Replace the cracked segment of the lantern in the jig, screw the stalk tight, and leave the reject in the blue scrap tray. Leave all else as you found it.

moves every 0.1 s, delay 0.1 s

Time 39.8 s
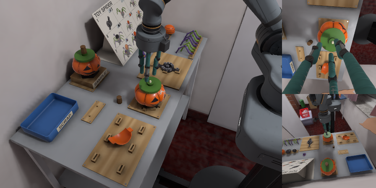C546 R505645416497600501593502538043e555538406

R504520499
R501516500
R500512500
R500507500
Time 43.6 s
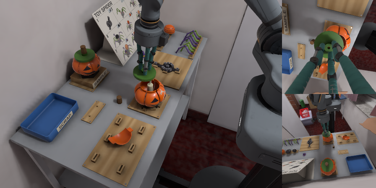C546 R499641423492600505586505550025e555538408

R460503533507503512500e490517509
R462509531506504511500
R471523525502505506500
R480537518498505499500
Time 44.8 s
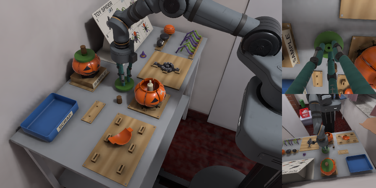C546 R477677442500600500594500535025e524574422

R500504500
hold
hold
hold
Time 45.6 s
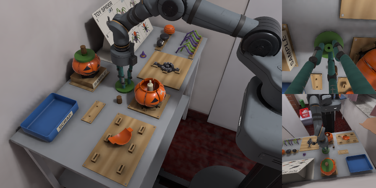C546 R477680442500600500594500535033e524575422

hold
hold
R500499500
R500495500
R500488500501500501500
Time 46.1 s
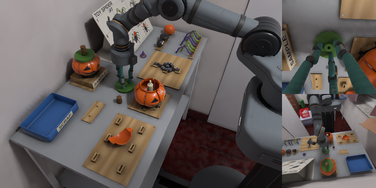C546 R477679442500600500594500535040e524575422

R499475500503498504500
R499464500506497508495e524471492
R500456501508496511500e534463489
R500452501508495512492e534461489
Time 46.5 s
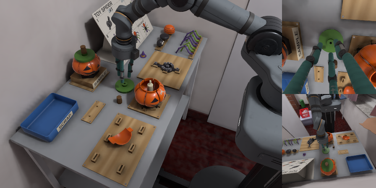C546 R477667442491599507592506539038e530567420

R501451498508495512500e536461487
R505454495507494510500e536465487
R517464486504494505500e536469486
R529475478501494499495e531474486
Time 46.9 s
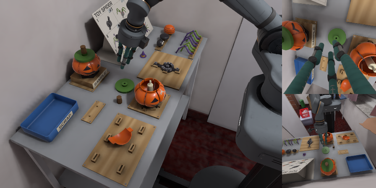C546 R479646440473595517586516548031e546550414

R537488473497494494500
R540498471495495490497
R541502470494495489500
R541502469494494488500
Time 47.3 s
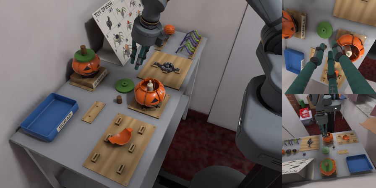C546 R495641428480597512583511554025e558540409

R542501469494494488500
R540503470494495489497
R532512476495497491500
R522521484497498493500
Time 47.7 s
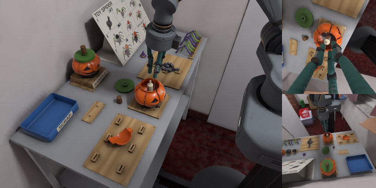C546 R512642415493600503580503560022e564535405

R511522492
R503516497
R501508500
R501502500499500500500
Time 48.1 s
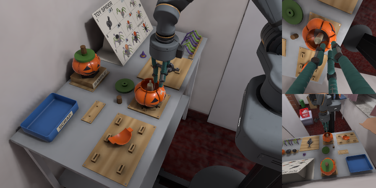C546 R516650412498600501579501561022e561537405

hold
hold
R500505500
R500510500500500500497
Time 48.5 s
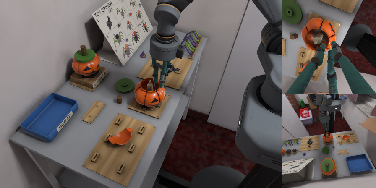C546 R516651412498600501579501561022e561537405

R500514500
R500515500
R500513499
R499509499
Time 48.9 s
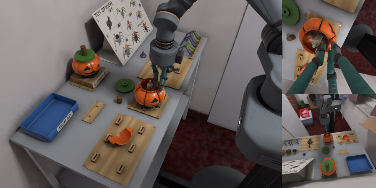C546 R517657412498600501579501561019e558540405

R499505500
hold
hold
R501500500500500500481
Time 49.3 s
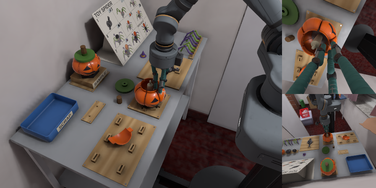C546 R516659412498600501579501561019e557541406

hold
hold
hold
hold
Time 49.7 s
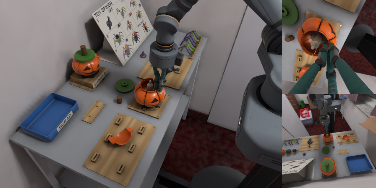C546 R516659412498600501579501561007e557541406

hold
hold
hold
R500497500
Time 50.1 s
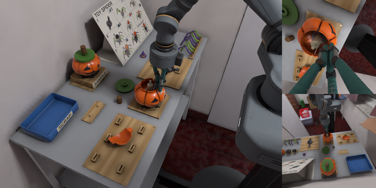C546 R516659412498600501579501561006e557541406

R500495500
R500495500
R500496500
hold
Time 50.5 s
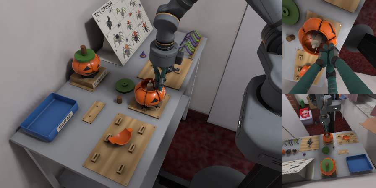C546 R516657412498600501579501561006e558540405

R500499500
hold
hold
R500496500
R501490500
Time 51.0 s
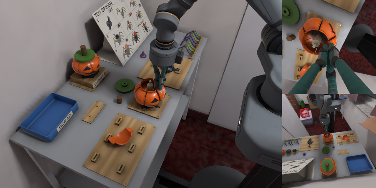C546 R516656412498600501579501561006e558540405

R505482498
R509473496
R510462496
R509454496e529482495
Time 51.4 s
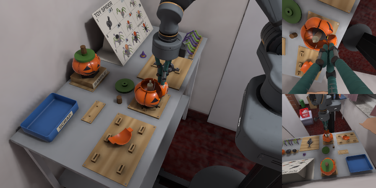C546 R519646411498600501579501561006e563535404

R505451496500499500500
R497452496501499501500
R477467494502499505500
R457484491503498510500
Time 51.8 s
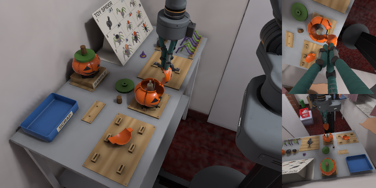C546 R519625409494600502578503562006e576527402

R447496491504497513500
R446500491504497514500
R446501490504497515500
R446502490504497516500
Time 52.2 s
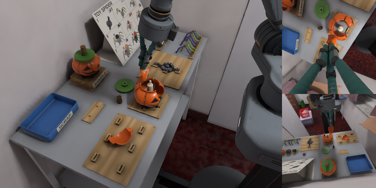C546 R497624406477597507574513566005e569529399

R446504490504497515500
R446506490503497515500
R446510490503497514500
R448513490503497513500
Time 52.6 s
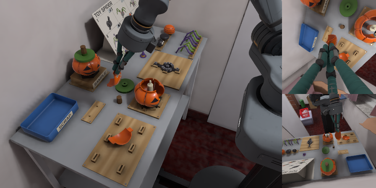C546 R473626402457590511568524570005e559533396

R450516490504497513500
R451519490504497513500
R453522491503498512500
R454525491502498511500
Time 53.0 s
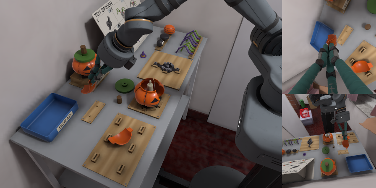C546 R451634398442580514560531574005e547544393

R454527491502497511500
R455527492503497512500
R455526492503498512500
R456526492503498511500
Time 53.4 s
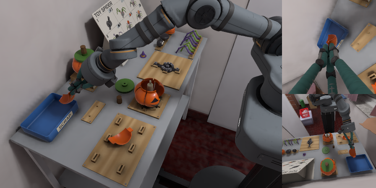C546 R431645394430570515553537577005e536564390

R458525492503498510500
R463523493502498509500
R473516495502498508500
R484509498
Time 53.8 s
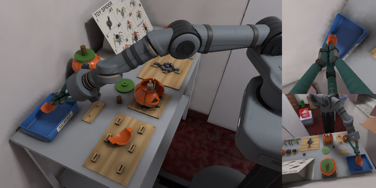C546 R414655391421560515546540579005e527587388

R494504499500500503500
R498501499
R500500500
hold
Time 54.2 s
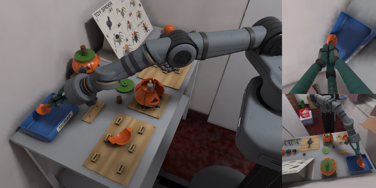C546 R411657391419557515544542580005e526595387

hold
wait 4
R499504502
R497509504
R496518504
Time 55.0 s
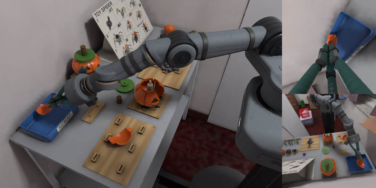C546 R411658391419557515544541580006e525595387

R496524504
R498523502
R500518502e503524500
R501513501
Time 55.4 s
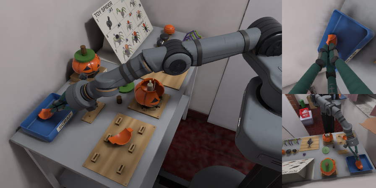C546 R409668392419557515544541580005e524603388

R501509500
R500505500
R500502500
hold
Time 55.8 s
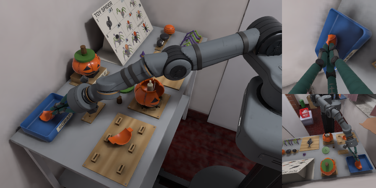C546 R409670392419556515544542580005e525609388

hold
R500502500500501499518
hold
hold
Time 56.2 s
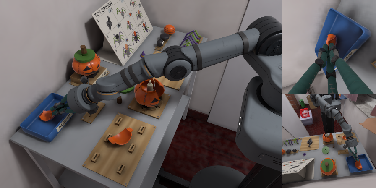C546 R410671392419557516545541579010e525609388

hold
hold
hold
R502498499
R507495498
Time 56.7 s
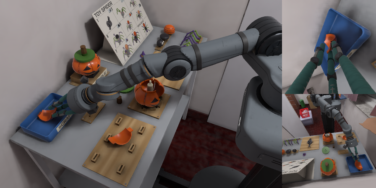C546 R409671392419557516545541579024e524609388

R514490497500501499500
R520487495500503498500
R526484490499508494500
R533483483498516488500
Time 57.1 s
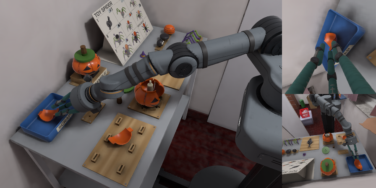C546 R415667391420558517547541578024e529605387

R538484477497522483500
R541489476496525481500e483461467
R542493478494526480500
R542498478493527479500
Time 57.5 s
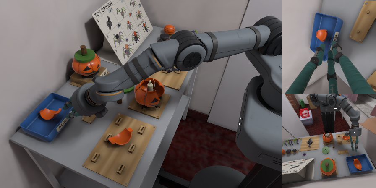C546 R431660382442574534575532559024e527587375

R540501477493527479503
R538503476492526479500
R538506478490526480509e469496486
R537509479489527481500e472504492
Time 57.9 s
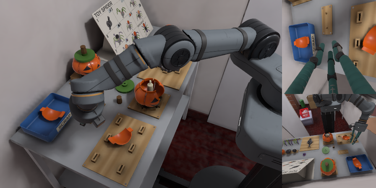C546 R449660372481590538597511522027e515578365

R534510479488526481512e473507497
R532512478488525482500e475509500
R526512482489522485508e482510505
R518508488492516490500e488509506
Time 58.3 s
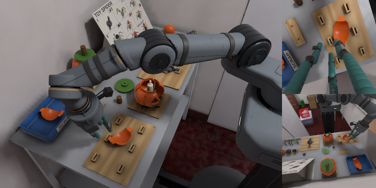C546 R464665362519596521597484484042e504581363

R511504494495509494500e494506505
Re498502502
R501500499
hold
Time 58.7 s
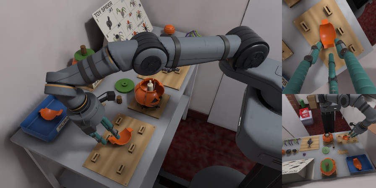C546 R469667359531594509592472471046e501583365

R500500500
hold
hold
hold
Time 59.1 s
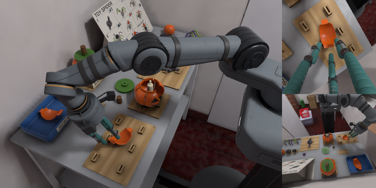C546 R469667359531594509592472471046e501583365

hold
hold
hold
R501504501499501500500
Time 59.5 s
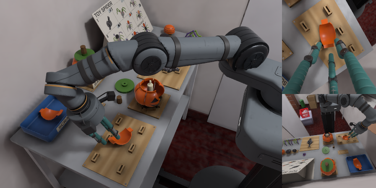C546 R469667359531594509592472471046e501583365

R502509501498501499500
R503514502497501499500
R503516501
R504514502
